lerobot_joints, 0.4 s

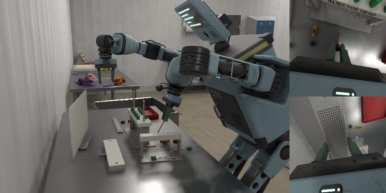R joints 138 27 -99 56 -76 99 -62, 643 -260 234, 0 -1 -100, -100 -1 0, 56. L joints 135 11 -105 122 -100 78 -68, 398 -4 88, 32 -1 -95, 1 -100 1, 14. Torso joints 380. Base. Camera 756 1099 449, -22 -95 -22, -97 23 -1
{"right_j1.pos": 137.9, "right_j2.pos": 27.1, "right_j3.pos": -99.1, "right_j4.pos": 55.8, "right_j5.pos": -76.3, "right_j6.pos": 99.1, "right_j7.pos": -62.0, "right_grip.pos": 51, "left_j1.pos": 134.8, "left_j2.pos": 11.2, "left_j3.pos": -104.6, "left_j4.pos": 121.5, "left_j5.pos": -100.4, "left_j6.pos": 78.0, "left_j7.pos": -67.6, "left_grip.pos": 13, "t1.pos": 379.9, "forward.pos": 0.0, "left.pos": 0.0, "turn_left.pos": 0.0}

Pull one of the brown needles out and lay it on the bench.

{"right_j1.pos": 138.2, "right_j2.pos": 27.0, "right_j3.pos": -99.0, "right_j4.pos": 55.7, "right_j5.pos": -76.3, "right_j6.pos": 99.4, "right_j7.pos": -62.0, "right_grip.pos": 42, "left_j1.pos": 128.2, "left_j2.pos": 11.7, "left_j3.pos": -105.0, "left_j4.pos": 119.2, "left_j5.pos": -94.0, "left_j6.pos": 75.4, "left_j7.pos": -71.7, "left_grip.pos": 8, "t1.pos": 379.2, "forward.pos": 0.1, "left.pos": 0.1, "turn_left.pos": 0.0}
